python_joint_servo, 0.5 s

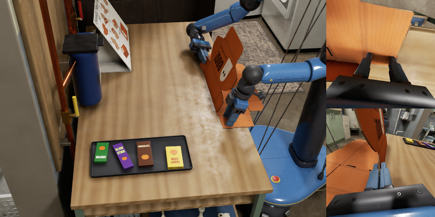R joints 21 20 40 66 -106 33, 442 -149 833, -10 98 -19, 93 16 35, 7. L joints 4 -12 104 2 -77 -7, 421 228 798, 27 -2 -96, 6 100 0, 44. Torso joints 734. Base. Camera 830 1336 1822, -10 -76 -65, -99 12 1
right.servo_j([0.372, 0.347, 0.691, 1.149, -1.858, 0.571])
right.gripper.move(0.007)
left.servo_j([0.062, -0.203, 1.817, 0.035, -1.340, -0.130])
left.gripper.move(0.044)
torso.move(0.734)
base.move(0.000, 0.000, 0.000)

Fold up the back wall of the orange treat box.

right.servo_j([0.391, 0.281, 0.770, 1.270, -1.754, 1.123])
right.gripper.move(0.000)
left.servo_j([0.060, -0.198, 1.790, 0.038, -1.316, -0.125])
left.gripper.move(0.045)
